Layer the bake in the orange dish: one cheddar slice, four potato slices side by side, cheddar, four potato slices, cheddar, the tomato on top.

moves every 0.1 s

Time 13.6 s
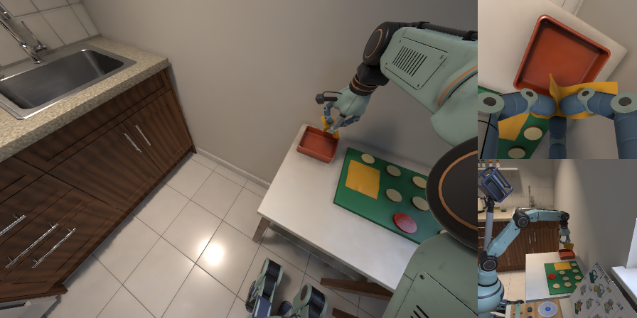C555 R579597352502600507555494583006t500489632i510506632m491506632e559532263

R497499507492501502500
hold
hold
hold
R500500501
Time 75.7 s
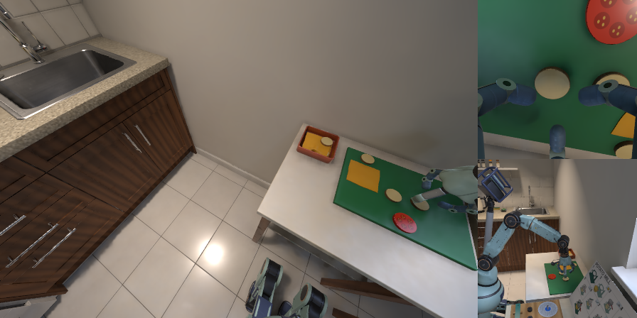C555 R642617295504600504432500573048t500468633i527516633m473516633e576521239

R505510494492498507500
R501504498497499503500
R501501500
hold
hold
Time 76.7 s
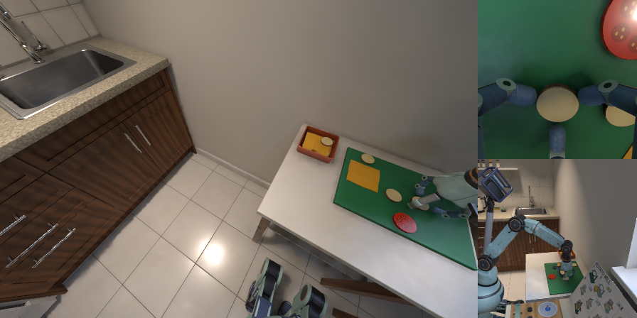C555 R643624294500600500431500572048t500468633i527516633m473516633e582526243

R500508500
R500505500
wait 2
R500501500t500501500i499499500m502499500
Rt500503499i496497498m504497498
Ri495497498m505497498
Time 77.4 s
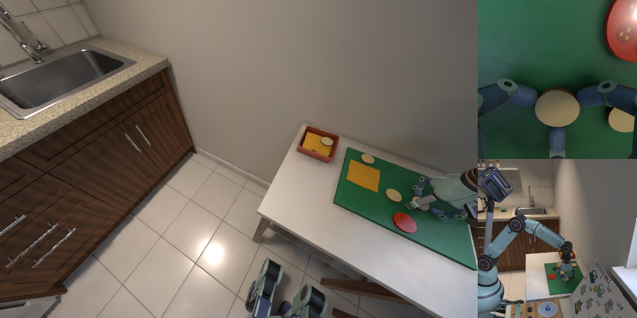C555 R643626294500600500431500572043t500470632i526515632m475515632e582527244

R500500500t500503498
Rt500502499
Ri497498499
R500499500t500504500i495497499m504498499
R500497500
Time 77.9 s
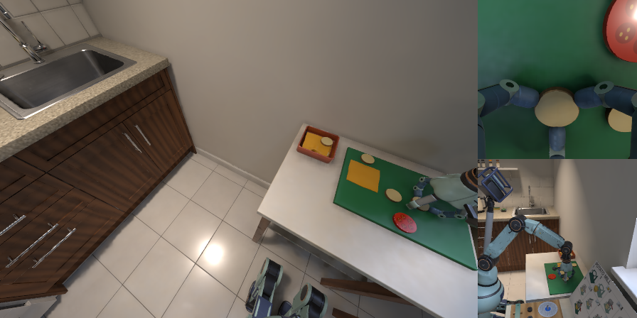C555 R643626294500600500431500572039t500472632i524513632m476514631e582527244

R500495500m504498499
R500493500
R500490500t500502499i498499499m503499499
R500488500i498499500m502499500
R500488500t500501500i499499500
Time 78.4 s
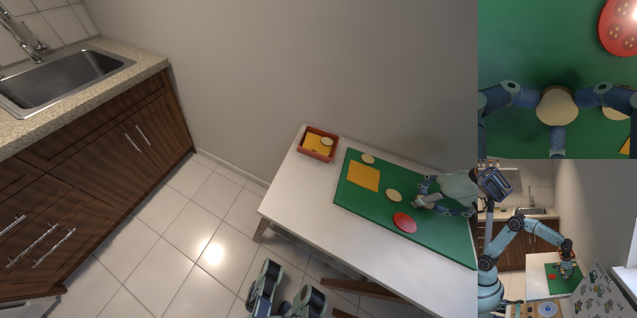C555 R643622294500600500431500572039t500472632i523513632m477514632e581525243

R500489500i499499500m501499500
R500492500
hold
hold
hold
R496498504
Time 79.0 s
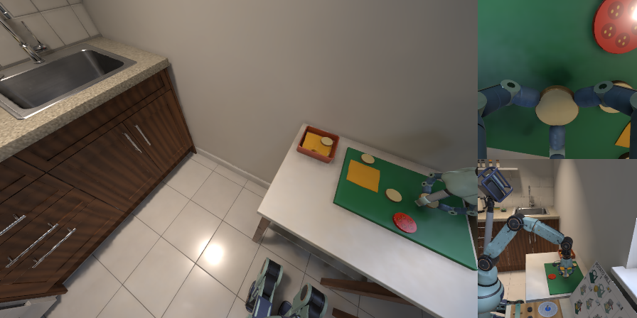C555 R643619294500600500431500572040t500472633i524514633m476514633e580525242

R490495508i499500500
R480491516499500501500
R472489523
R464492530500499502500
R460496533500499503500
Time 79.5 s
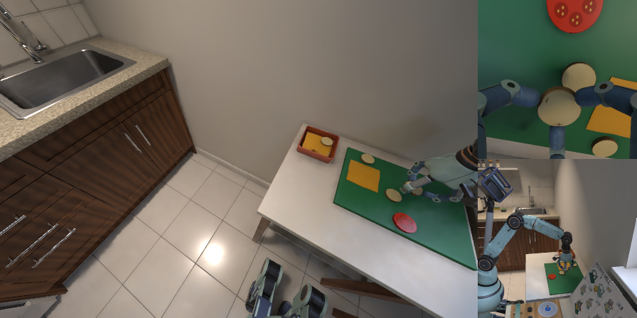C555 R631614303498600499431500572040t500472633i524514633m476514633e576523244

R458499535499499503500
R457500536499499503500
R457500535500499504500
R456500535500499504500
R457500536500500504500
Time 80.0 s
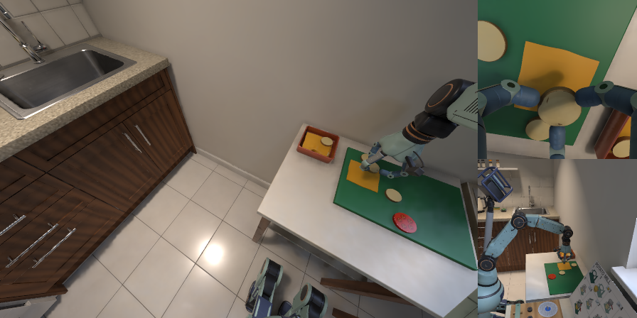C555 R608614322493600497429497571040t500472633i524514633m476514633e571526252

R457501535499500504500
R457501535499499504500
R457500535500499503500
R457500536500499503500
R458501535500500503500
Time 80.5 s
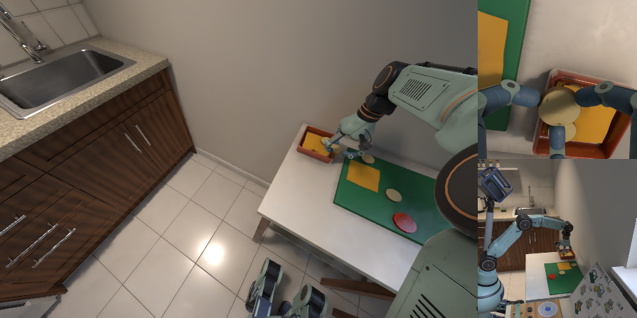C555 R584614341488599495429494570040t500472633i524514633m476514633e565534264

R461504532500500503500
R467507527
R479512517
R490515508
R497514502
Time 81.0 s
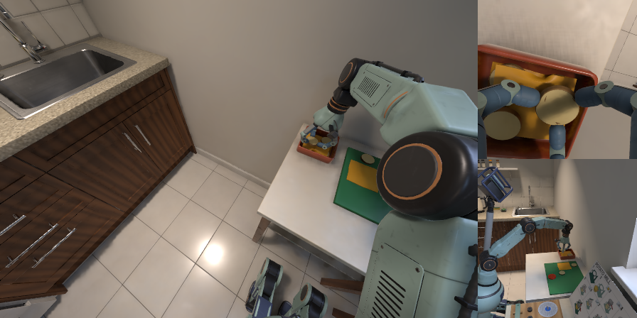C555 R570618353485599495429493570040t500472633i524514633m476514633e561543272

R499513500
hold
R501502500
hold
hold
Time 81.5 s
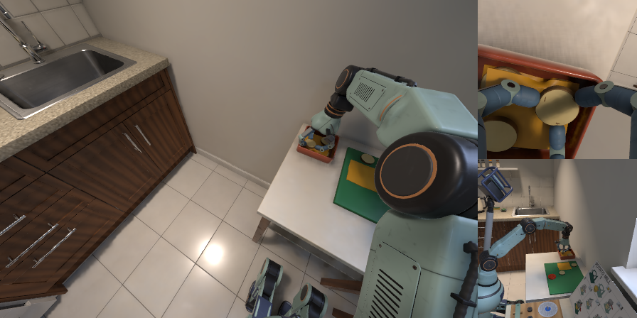C555 R570622353485599495429492570040t500472633i524514633m476514633e561543273

Rt500501500
Rt500500499i500500499m500501500
Rt500498499i502501499m498501500
Rt500497500i503501499m497502500
Rt500497500i503501500m497502500
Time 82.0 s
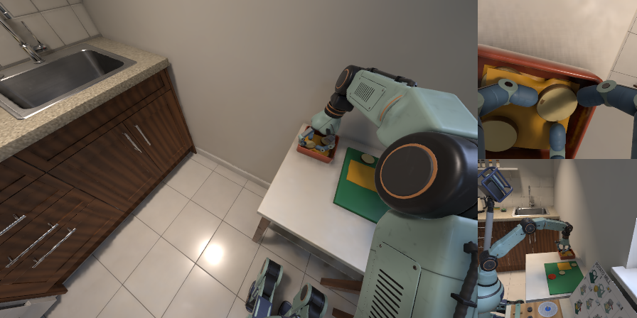C555 R570622353485599495429492570045t500469633i527515633m474515633e561543273

Ri502501500m498501500
hold
hold
R500498500
R500493500
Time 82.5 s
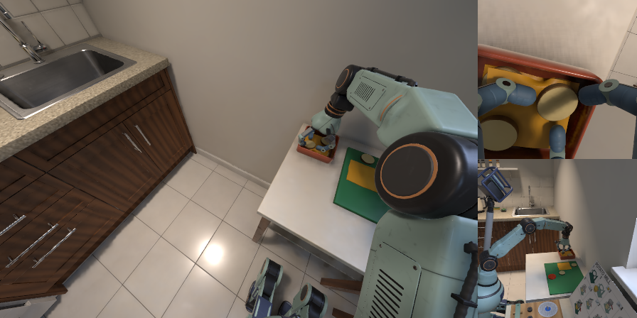C555 R570622353485599495429493570048t500468633i528516633m472516633e561543273

R500486500501500500500
R504475498506500498500
R511468495511500495500
R529475488518503492500
R547487483523506489500
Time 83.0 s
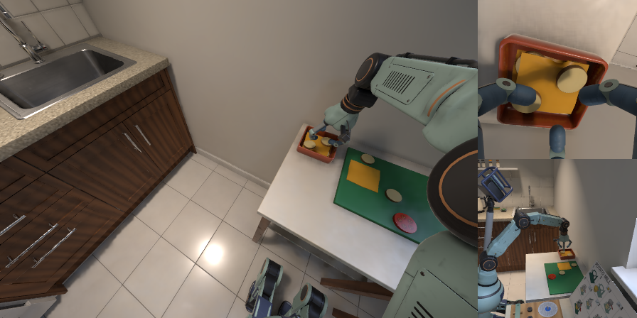C555 R579610351494598517430484570048t500468633i528516633m472516633e561531261

R559494479521510488500
R561499479514512490500
R560504481503512495500
R559509483492512499500
R551517487484510504500
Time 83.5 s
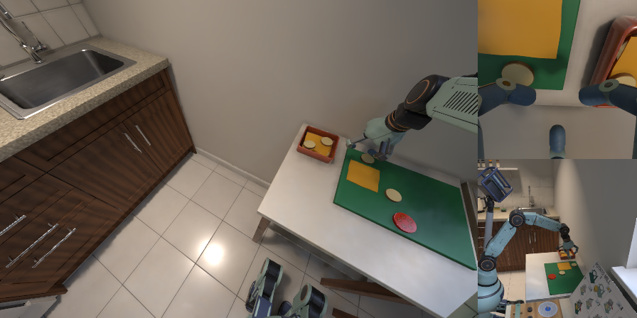C555 R611611341509597524444485581048t500468633i528516633m472516633e566523250

R541523490479508507500
R526521494482505507500
R514516497486503505500
R505508498493501503500
hold
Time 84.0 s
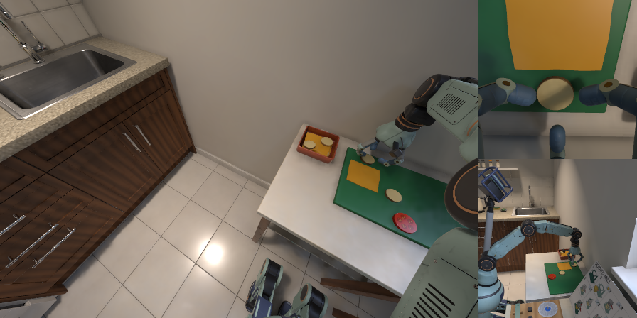C555 R621619337499600500450500587048t500468633i528516633m472516633e578541264

R500499500
hold
R500501501
R501506501
R501511501
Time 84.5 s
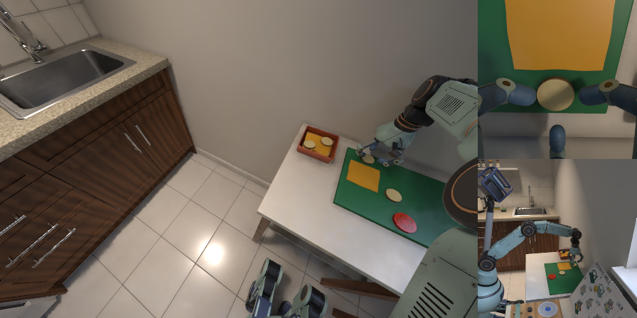C555 R621621338500600500450500587048t500468633i528516633m472516633e578541264

R501514500
R501513500
R500511500
R500508500
R500504500
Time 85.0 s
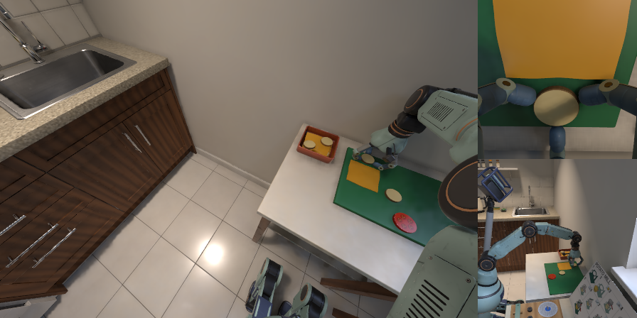C555 R621626338500600500450500587048t500468633i528516632m473516632e579543265

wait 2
Rt500501501i498499500m501499500
R500502500t500503499i495497498m504497498
Rt500504499i495497498m505497498
Rt500503499
Ri497498499
Rm503499499
R500500500t500504499i495497499m504498499
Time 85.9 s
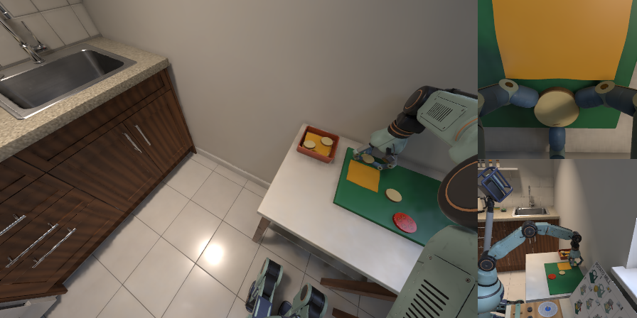C555 R621627338500600500450500587041t500470632i524514631m476514631e579543265

R500498500
R500495500i496498499
R500493500t500503500m504498499
R500490500t500502500m503498500
R500487500i498499500m502499500
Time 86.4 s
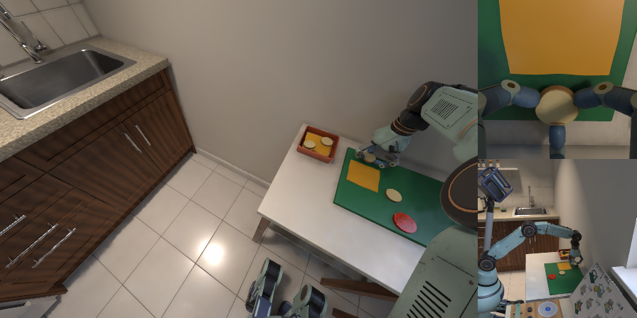C555 R621623338500600500450500587038t500472632i523514632m477513632e578542265

R500487500
R500489500t500501500i499499500m501499500
R500493501
R500497500
hold
Ri499499500m501500500
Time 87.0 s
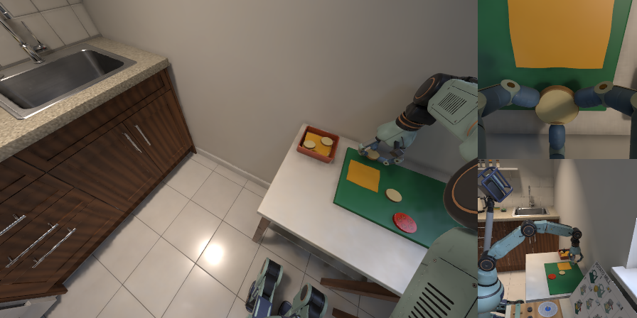C555 R621619338500600500450500587040t500472633i524514632m476513633e578541264

R500500500
R500497500
R500492500499501500500
R492489502498503499500
R479490506497504498500
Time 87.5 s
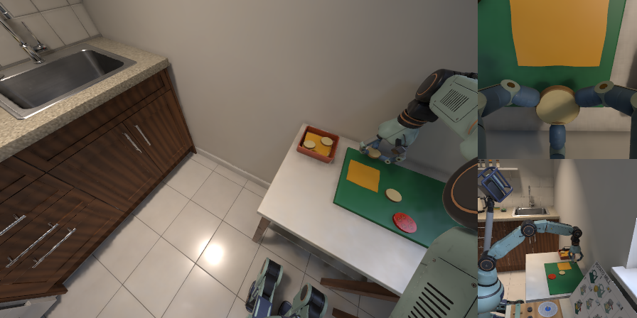C555 R620616338500600499452501588040t500472633i524514633m476514633e577541264

R465492509496506498500
R455496511495509498500
R450499511494510498500
R449500512494510498500
R452502512495509498500
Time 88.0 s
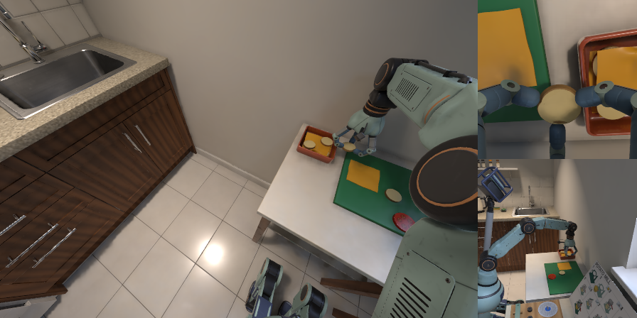C555 R597614343503599489466512593040t500472633i524514633m476514633e567540269

R456505510496507498500
R465508508497505499500
R481512505
R492515502
R497513500
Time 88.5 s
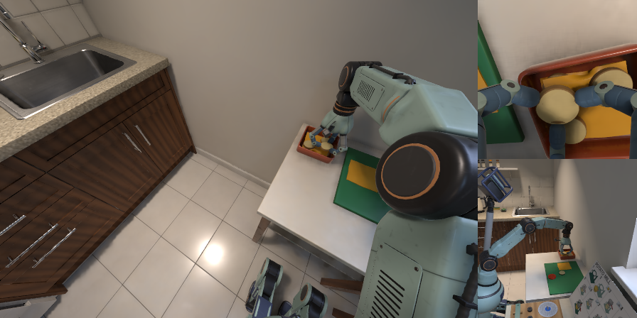C555 R582619347505599484473516595040t500472633i524514633m476514633e561543273

R499508500
hold
R501501500
hold
hold
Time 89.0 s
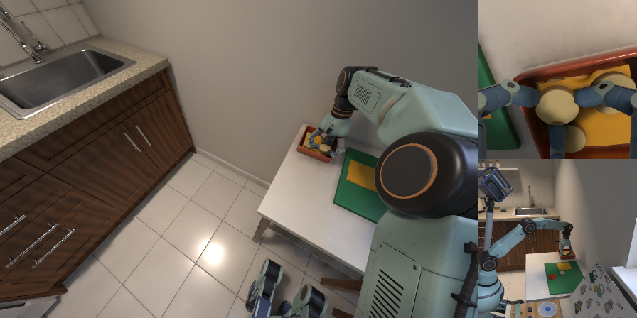C555 R582621346504599484473516595040t500472633i524514633m476514633e561543273

Rt500501499
Rt500499500i501500500m499500500
Rt500497500i503502500m497502500
Rt500497500
Rm497502500
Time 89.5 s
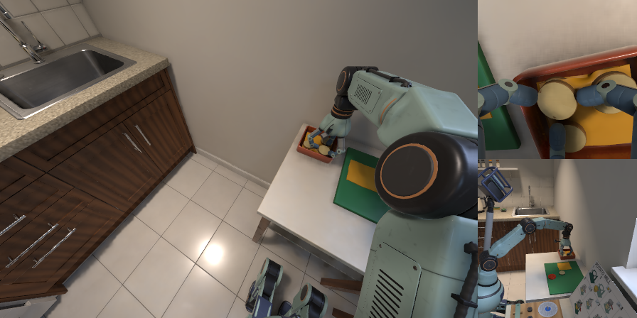C555 R582621346504599484473516595045t500469633i527515633m474515633e561543273

hold
hold
R500499500m500500499
R500496500
R500490500
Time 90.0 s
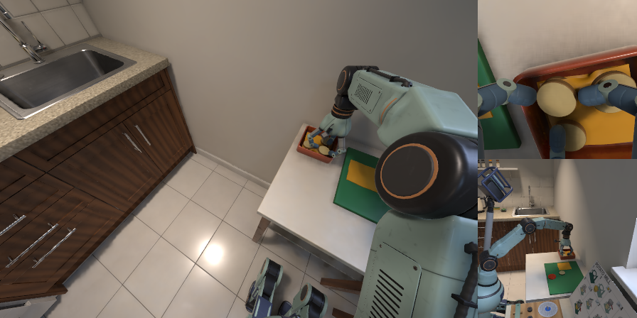C555 R582621346504599484473516595048t500468633i527516633m472516633e561543273

R502481498504500500500
R506472493509500500500
R515472483516496499500
R526483471521488496500
R533491461524482492500
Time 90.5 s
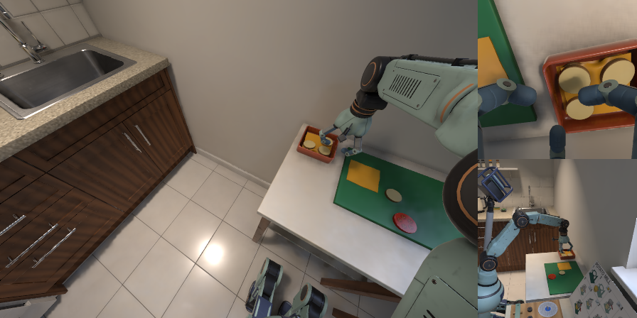C555 R588610340507600507466496594048t500468633i527516633m472516632e561525255

R537496456523475487500
R537500456517471482500
R538502457506470481500
R538502460495471484500
R539505462485472491500
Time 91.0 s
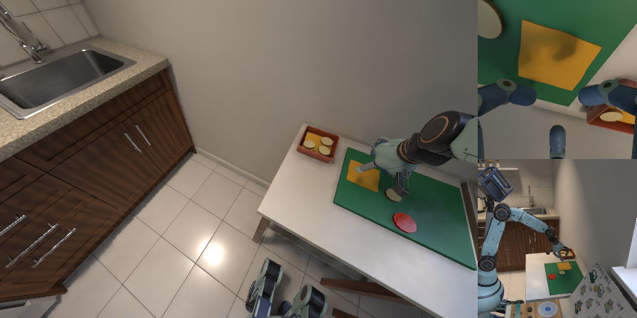C555 R607609320520591536426490566048t500468633i527516633m472516632e558511230

R538510462477473497500
R534517468475476504500
R529522474476480509500
R519521484482488510500
R510515491489494508500
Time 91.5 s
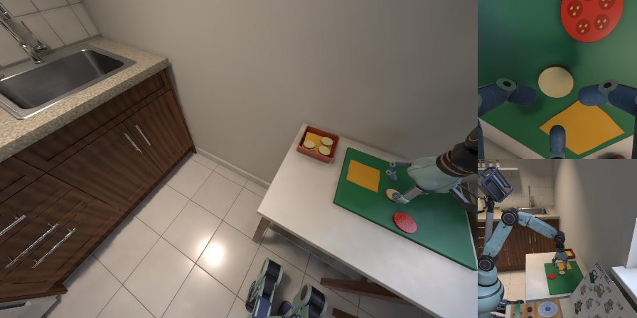C555 R624617302504600505404502527048t500468633i527516633m472516632e570519239

R503507496494497504500
R501502499498499501500
hold
hold
R500506500
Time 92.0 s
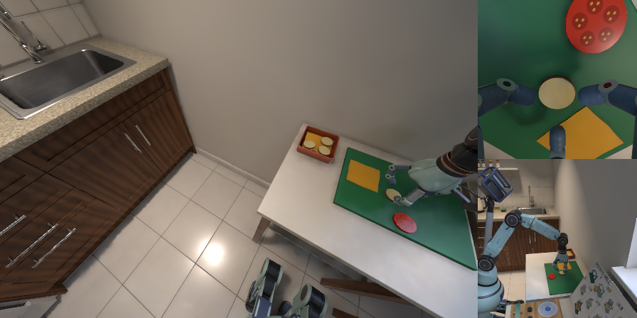C555 R625619301500600500403500525048t500468633i527516633m472516632e572521242

R500512500
R500514500
R500513500
R500511500
R500509500
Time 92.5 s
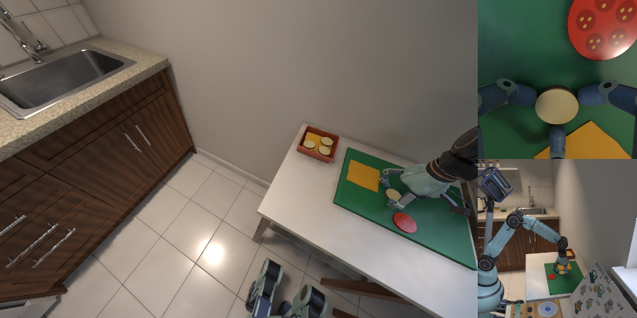C555 R625625301500600500403500525048t500468633i527516633m472516632e574522244

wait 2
Rt500503500i498498500m503498500
Rt500501500i497498499m503498499
Rt500503499i495497498m505497498
hold
Rt500502499
Rt500504499i495497499m505497499
hold
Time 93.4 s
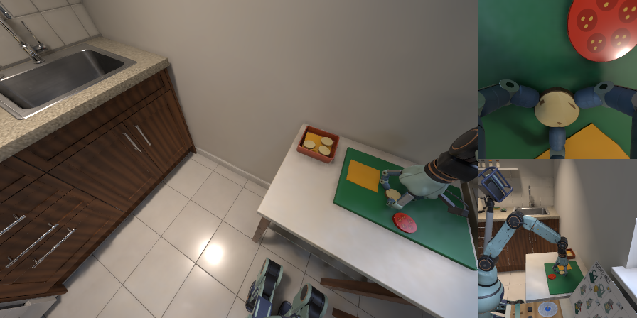C555 R625626301500600500403500525040t500471632i524514631m476514631e574523244

hold
hold
R500499500t500502500i497499500m503499500
R500497500t500501500i498499500m502499500
R501494500
R501492500m502499499
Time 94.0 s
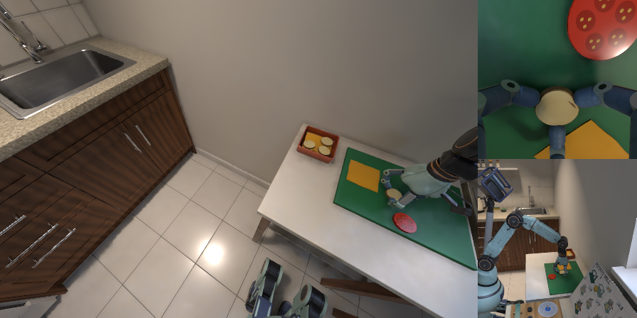C555 R626625301500600500403500525039t500472633i524514633m476514633e574522243

R500489500i498499499
R500487500
R500487500m501499500
R500490500i499499500
R500495500
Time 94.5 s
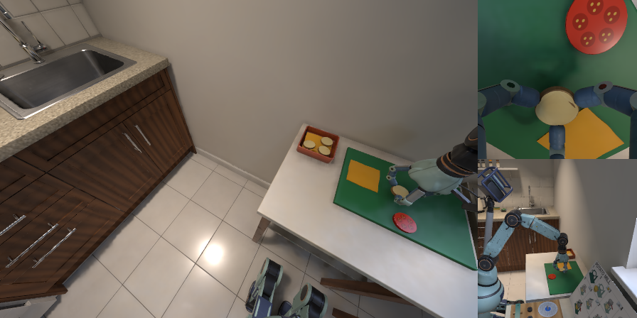C555 R626619301500600500403500525040t500472633i524514633m476514633e572521242

Rt500501500
hold
hold
R496498504
R492495510
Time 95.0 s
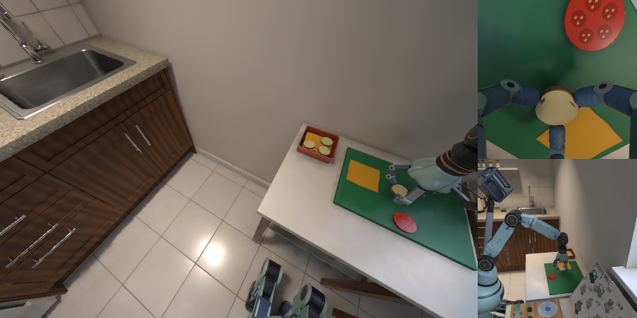C555 R624618302500600500403500525040t500471633i524514633m476514633e572521242

R486491519501500500500
R480490527502500501500
R473492534502500501500
R470495539503500501500
R467498542503500501500
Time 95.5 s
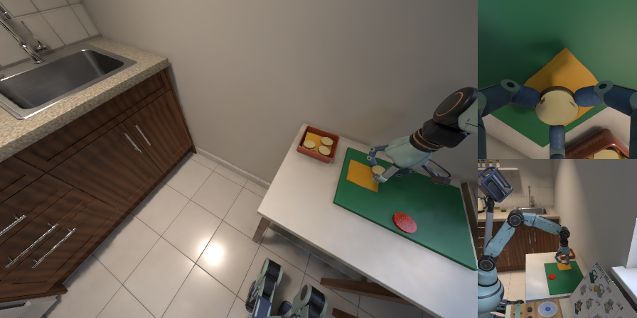C555 R612614319499600503403498525040t500471633i524514633m476514633e569522246

R467500542504500501500
R467501543504500502500
R467500542504500502500
R467500543504500501500
R467500542505500501500
